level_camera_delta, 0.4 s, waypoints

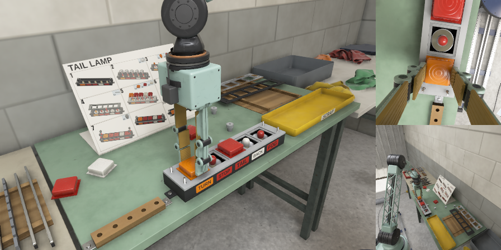R -7 374 529, 0 100 0, 62 0 -79, 53. Base. Camera 444, -2 46 89, 100 5 0

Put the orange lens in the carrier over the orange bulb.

R500501500500500500511 B500500500
